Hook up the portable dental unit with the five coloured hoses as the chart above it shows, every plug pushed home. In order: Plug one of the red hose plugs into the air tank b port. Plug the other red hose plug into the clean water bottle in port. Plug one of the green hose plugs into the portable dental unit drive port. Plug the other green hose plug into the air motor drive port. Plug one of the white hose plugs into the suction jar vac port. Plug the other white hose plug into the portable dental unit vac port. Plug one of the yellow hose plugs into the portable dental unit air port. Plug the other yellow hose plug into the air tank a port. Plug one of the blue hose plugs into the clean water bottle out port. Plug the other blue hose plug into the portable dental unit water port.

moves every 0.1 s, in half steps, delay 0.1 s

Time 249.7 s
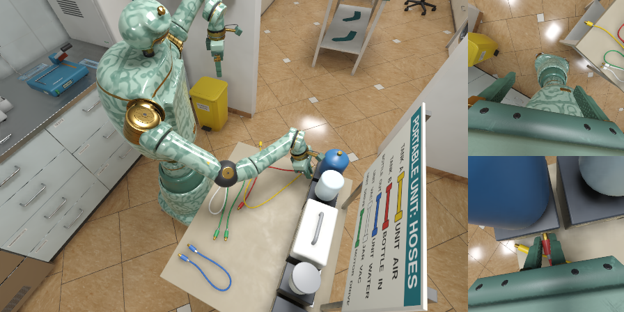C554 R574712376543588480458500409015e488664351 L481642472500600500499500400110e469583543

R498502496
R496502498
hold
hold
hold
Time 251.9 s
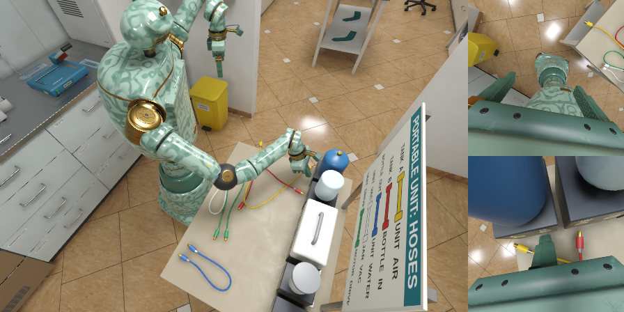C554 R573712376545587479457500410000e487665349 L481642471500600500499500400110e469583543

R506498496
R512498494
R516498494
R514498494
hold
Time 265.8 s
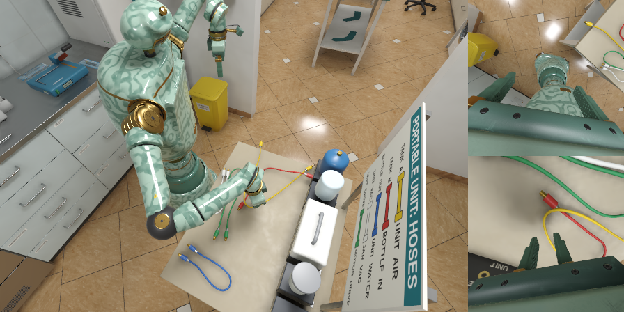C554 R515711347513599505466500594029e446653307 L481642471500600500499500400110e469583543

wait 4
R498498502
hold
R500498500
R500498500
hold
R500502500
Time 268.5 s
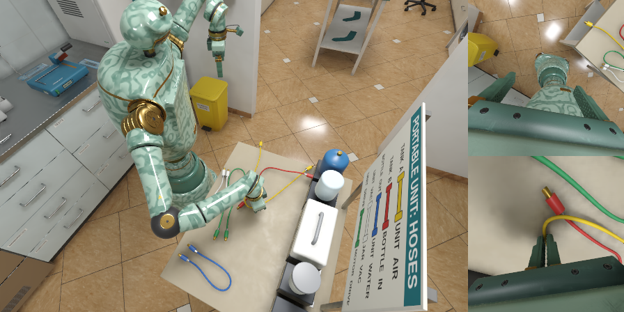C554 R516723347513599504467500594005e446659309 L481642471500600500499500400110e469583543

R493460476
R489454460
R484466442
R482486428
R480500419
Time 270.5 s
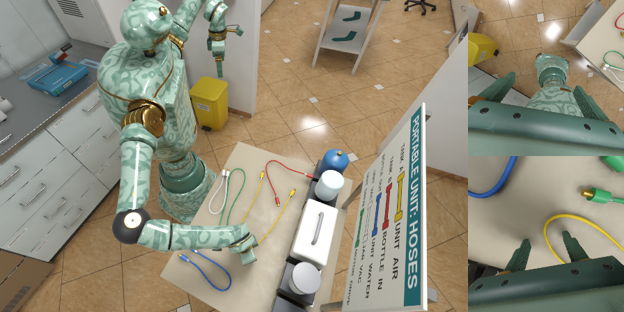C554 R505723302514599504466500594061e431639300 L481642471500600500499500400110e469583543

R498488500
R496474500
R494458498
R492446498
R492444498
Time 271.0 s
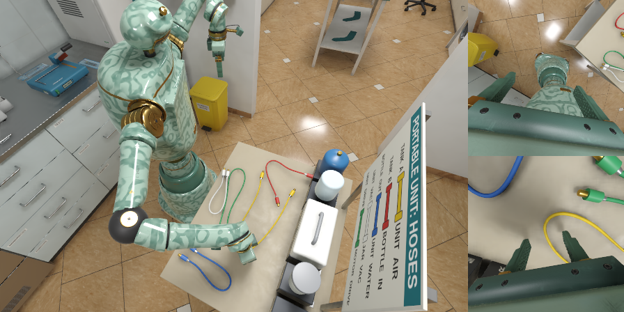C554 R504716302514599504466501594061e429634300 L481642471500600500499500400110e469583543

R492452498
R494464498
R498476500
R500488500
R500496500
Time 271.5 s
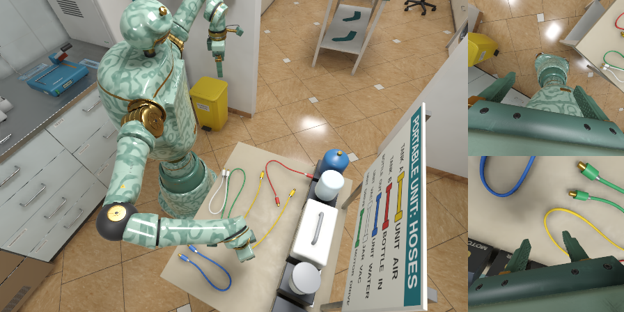C554 R503707302514599504466501594061e427628299 L481642471500600500499500400110e469583543

hold
hold
R498484502500504500468
R500472508500508500500
R511472526502522498500
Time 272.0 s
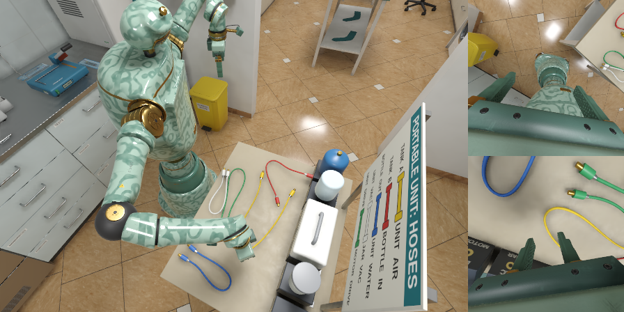C554 R503704302514599504469501595029e426627299 L481642471500600500499500400110e469583543

R523482545502538494500
R534492559502552492500
R538498567502560492500
R540498569500562490500
R540498569498562490500
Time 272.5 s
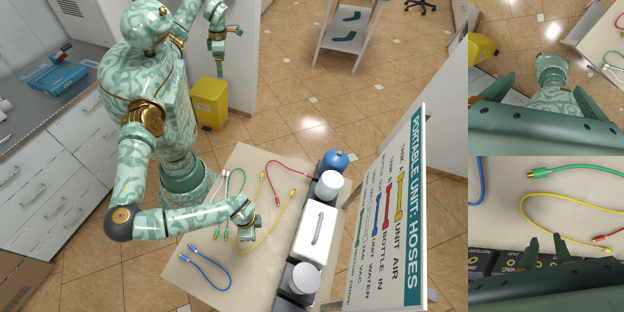C554 R510701315520598498509500600029e429632300 L481642471500600500499500400110e469583543

R540500569498562490500
R540502569498562492500
R540502569496564492500
R542500569494564492500
R542500569494562492500
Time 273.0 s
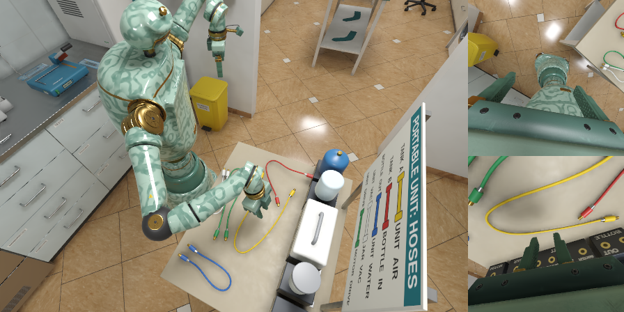C554 R522702335522595480565501576029e448654308 L481642471500600500499500400110e469583543

R540500567494562494500
R540500567492562494500
R538498565490560494500
R527500549492546496500
R517502532496528498500e543484529
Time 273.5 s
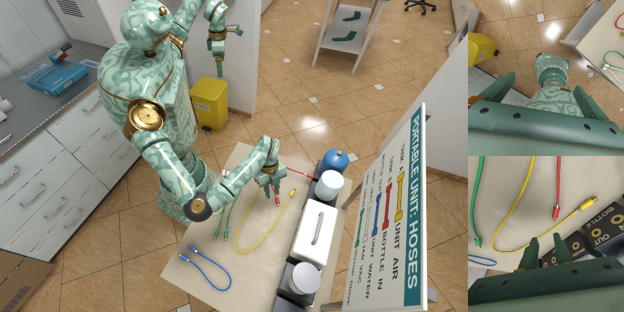C554 R531701350514593465593500537029e468659321 L481642471500600500499500400110e469583543

R511506520498520498500e530474515
R511506522500516500500e532458511
R511506530500514500500e542422513
R511508520498518500500e544392513
R510524504498520498500e539414521
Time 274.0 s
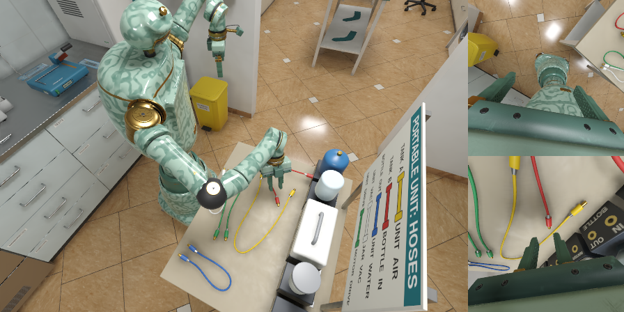C554 R535704357507592460598500519029e481643327 L481642471500600500499500400110e469583543

R508542498498518500500e529452525
R504542498500510500500e516486518
R502528498
R498514498
hold
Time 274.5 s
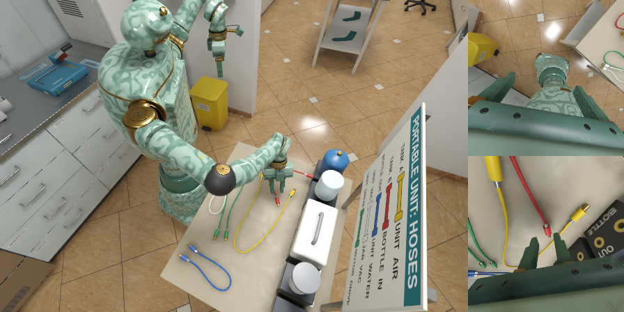C554 R537712357504591459599500511029e485638331 L481642471500600500499500400110e469583543

hold
hold
R502508496498500500500
R504518492
R506532486498500500500
R506540482498498498500
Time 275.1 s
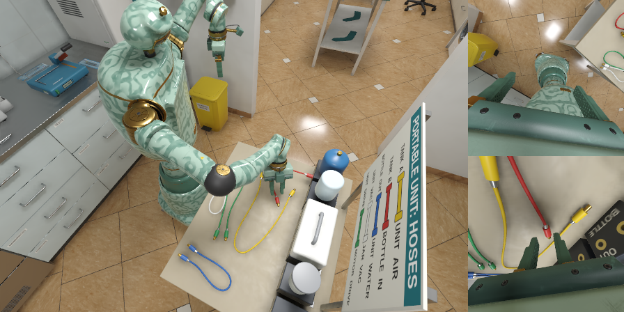C554 R537714356504591459599500511029e485640332 L481642471500600500499500400110e469583543

R504538482498498498500
R502532484
R502522490
R500514494
R500506496
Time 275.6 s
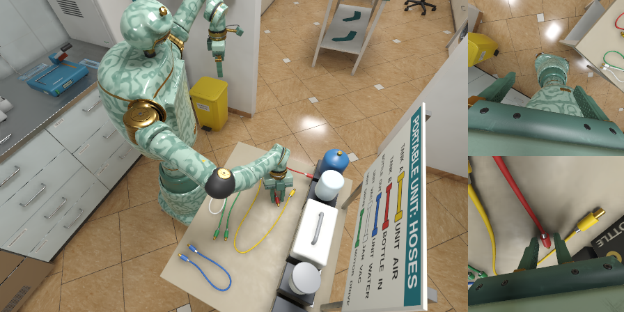C554 R538723352505590457599500512029e485644332 L481642471500600500499500400110e469583543

hold
hold
R498506496500500500471
hold
hold
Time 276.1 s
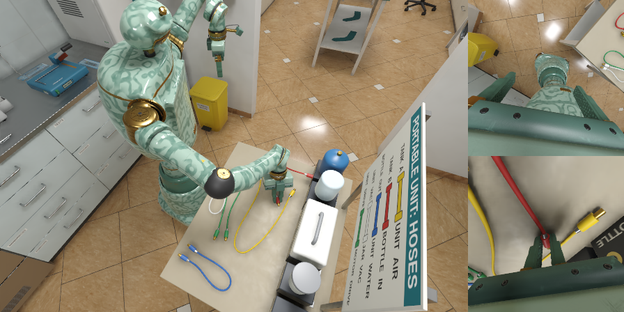C554 R538723352505590458599500512014e484645332 L481642472500600500499500400110e469583543

hold
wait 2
R500490498
R500470500
R502436508500492500500
R506418518500482500500
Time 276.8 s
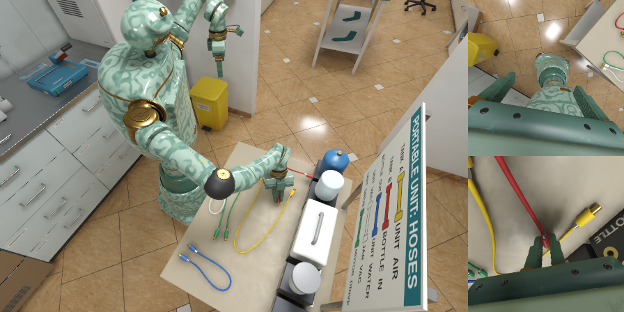C554 R538717352506590458599500514014e484641330 L481642471500600500499500400110e469583543

R515434526500462500500
R525466531500444500500
R529492533500436500500
R529502533500434500500
R527504533502434500500
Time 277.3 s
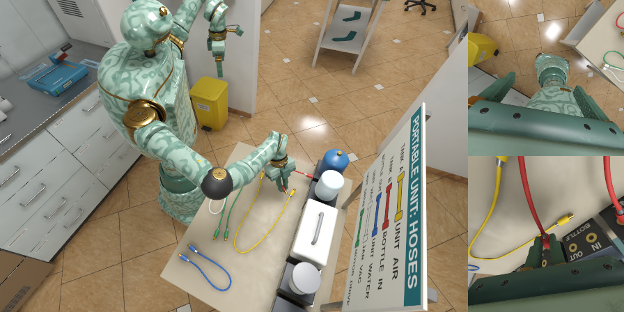C554 R544708360524590465582501557014e483639328 L481642471500600500499500400110e469583543

R529504533502434500500
R531508529502438500500e494510496
R537510521502444498500e496506498
R544514505502462498500
R550516489500482500500
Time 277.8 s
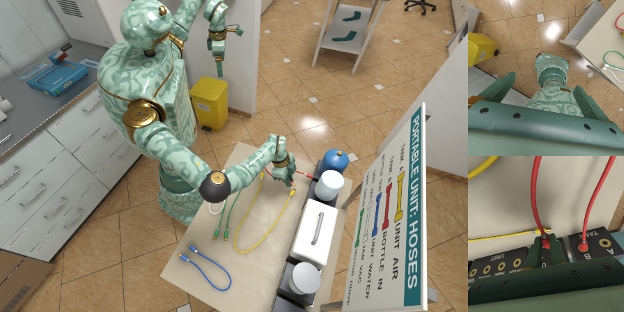C554 R554711366537591481544500590014e482642328 L481642471500600500499500400110e469583543

R542512485500494500500
R528504489
R512500494
hold
hold
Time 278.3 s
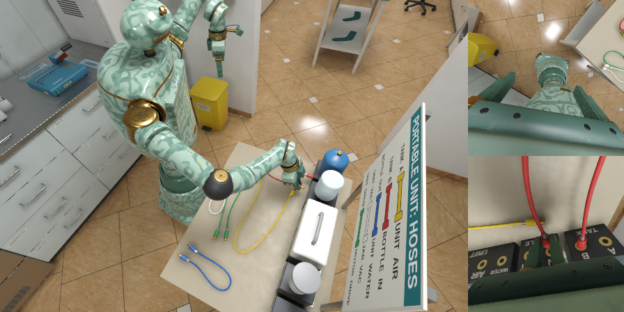C554 R560712363538591482542500591014e484643331 L481642471500600500499500400110e469583543

hold
R508500498
R514500496502500498500
R516500496
R516498494
R514498494
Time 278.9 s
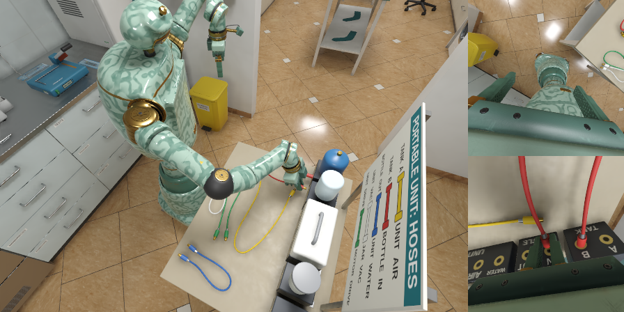C554 R563713362538591483542499591014e484644332 L481642471500600500499500400110e469583543

R510498494
R508498496
R508498496
hold
R504500498
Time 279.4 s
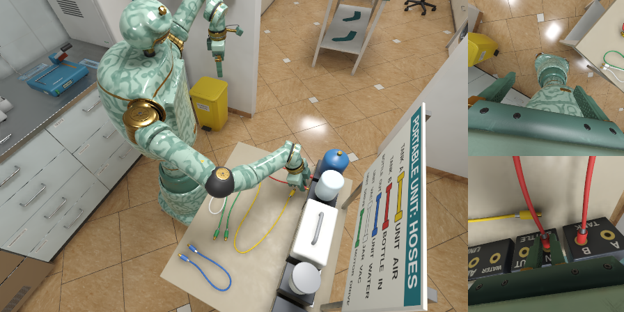C554 R565712361538591483542499591014e485644333 L481642471500600500499500400110e469583543

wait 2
R508500496
R512500494
R518500492
R518500490
R522500489
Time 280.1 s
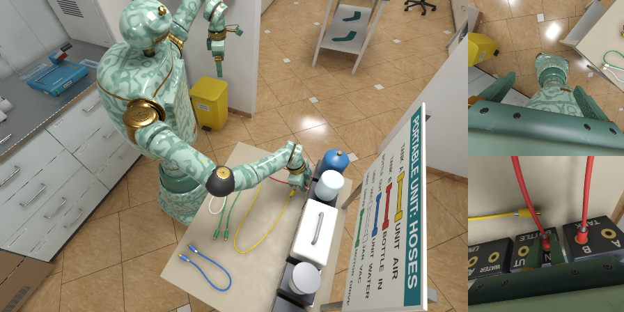C554 R566712361537591483542500591014e486644334 L481642471500600500499500400110e469583543

R524500487
hold
hold
R508500496
R498500500
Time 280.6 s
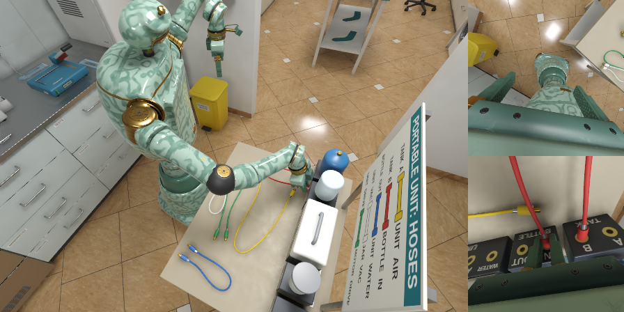C554 R567712360537591483542500591014e486645335 L480642472500600500499500400110e469583543

hold
hold
R498500500
hold
R498500500500500500510
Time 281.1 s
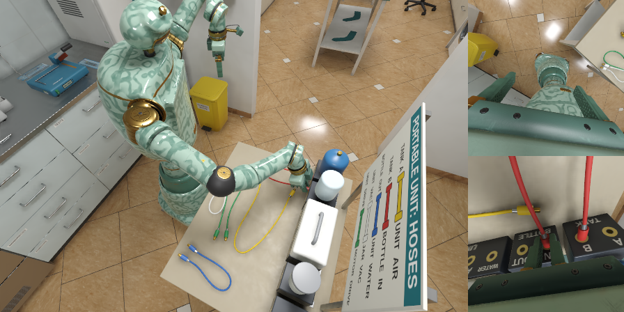C554 R567712360539591483542499591014e486644334 L481642471500600500499500400110e469583543

hold
R498496502
R494484504
R484468504500498502504
R464452501502488506500
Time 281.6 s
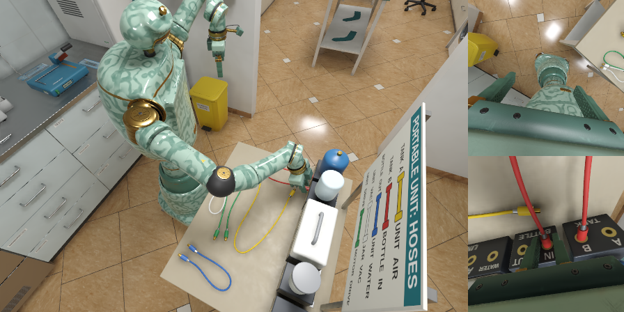C554 R566711361538591483542499591029e485643332 L481642471500600500499500400110e469583543

R444446497504476512500
R430462484507462522500
R423484472507452530500
R423496466505446534500
R423500466503446534500
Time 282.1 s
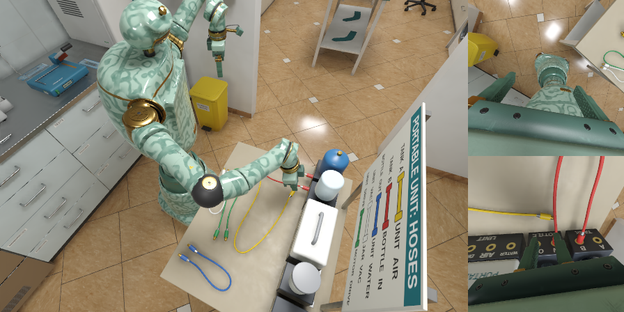C554 R552702358528596494518500598028e477638322 L481642471500600500499500400110e469583543

R421502466499444534500
R421502466497444534500
R421502466493444534500
R421502466489446534500
R421502466485446532500e490486490
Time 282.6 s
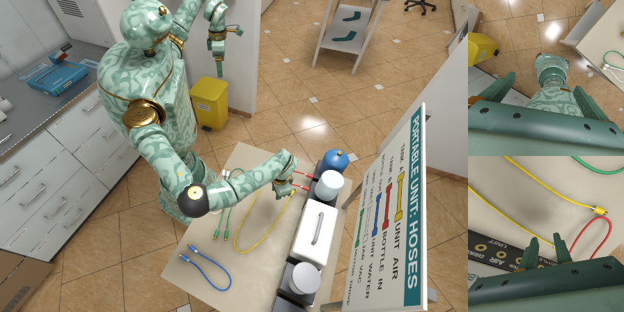C554 R530702348497600499464500593028e469637315 L481642471500600500499500400110e469583543

R421502466483444530500
R421502466481444529500
R421502466477444527500
R419502464475446525500
R419504464473446523500
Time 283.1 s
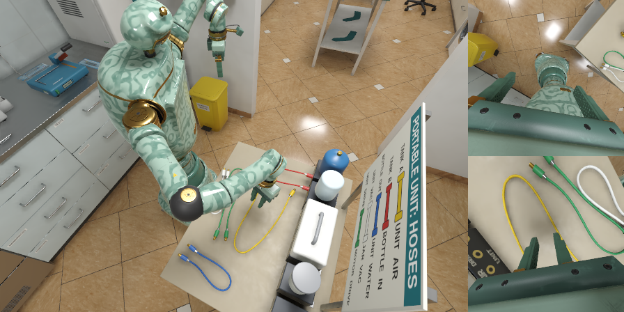C554 R511703340479594475424501565028e464635311 L481642471500600500499500400110e469583543

R421504464470446519500
R421504464468444515500
R423508464468448513500
R431516466472454511500
R449530469478466507500
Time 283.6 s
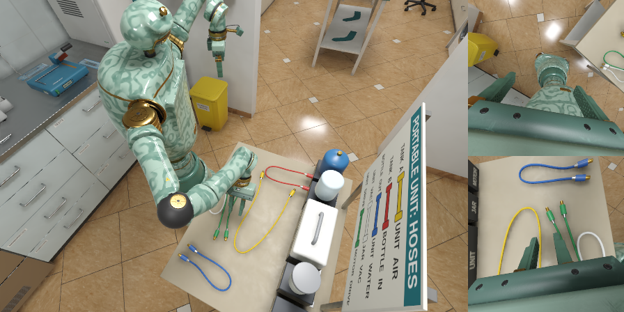C554 R491704330487581443403501523028e456636307 L481642471500600500499500400110e469583543

R467542473486478502500
R483540480494490502500
R494528488
R500514494
hold
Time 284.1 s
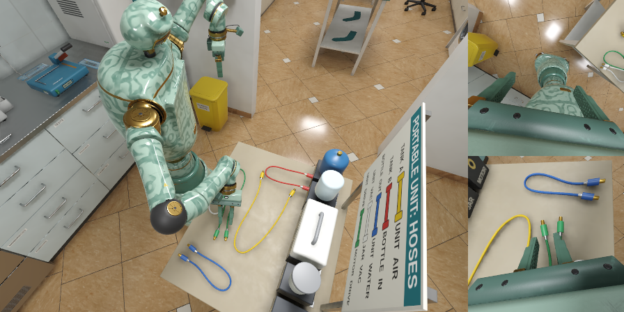C554 R485713325494575435400500510028e453640306 L481642471500600500499500400110e469583543

hold
hold
R500510492
R502522482500498498500
R501532470
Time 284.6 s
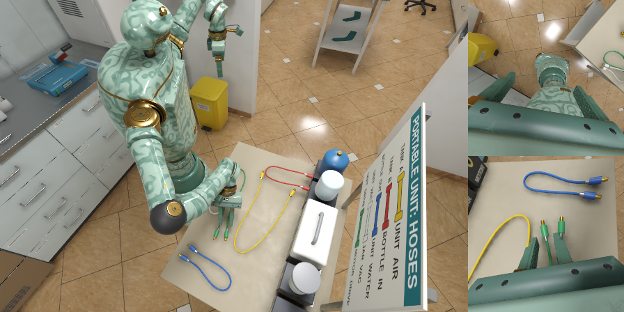C554 R485716323494575435400500509028e452641306 L481642471500600500499500400110e469583543

R499534468
R499528474
R500518484
R500508492
hold
